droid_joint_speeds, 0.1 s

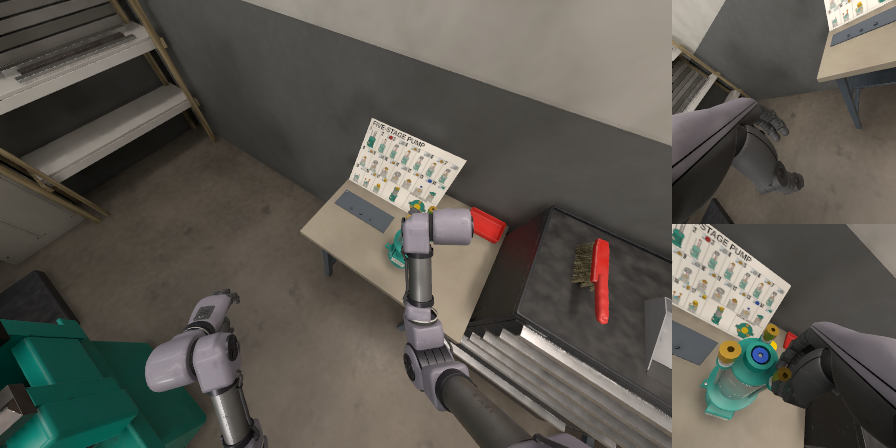R joints 17 -2 113 -30 -103 39, 484 -340 1052, 1 2 -100, 61 -79 -1, 16, tips 16 33 124, 22 62 125, 5 64 125, -12 42 57, -27 39 53. L joints -15 -8 140 -7 -88 -9, 347 263 985, -1 6 -100, -100 2 1, 60, tips 15 -10 125, 24 -84 126, 5 -84 125, -14 -85 122, -36 -84 109. Torso joints 547. Base. Camera 226 -9 1643, 48 -7 -87, -14 -99 0

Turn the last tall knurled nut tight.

[0.04, -0.05, -0.09, -0.18, -0.05, 0.32, 1.00, -0.008, -0.010, 0.000, 0.000, 0.012, 0.010, 0.000, 0.010, 0.001, 0.000, 0.000, 0.000, 0.000, 0.000, 0.000, -0.02, 0.01, 0.02, 0.01, 0.00, 0.01, 0.38, 0.000, 0.000, 0.000, 0.000, 0.000, 0.000, 0.000, 0.000, 0.000, 0.000, 0.000, 0.000, 0.000, 0.000, 0.000, 0.000, 0.000, 0.000, 0.00]
